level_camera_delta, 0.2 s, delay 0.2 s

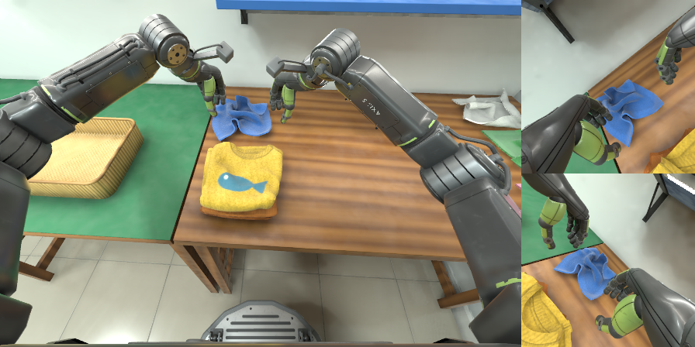R 51 362 494, -14 99 0, -34 -5 94, 40, tips 15 20 124, 21 74 126, 4 75 125, -12 76 122, -28 77 109. L -117 360 518, 9 100 -4, -18 -2 -98, 41, tips 15 -19 124, 21 -75 126, 4 -74 125, -13 -75 122, -28 -77 110. Base. Head 0 52. Camera 486, 0 78 62, 100 0 0

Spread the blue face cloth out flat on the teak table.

R474530531497493499501t500500500i500500500m500500500r500500500l500500500 L494531503498501498499t500501500i500500500m500500500r500501500l500500500 B500500500 E501500
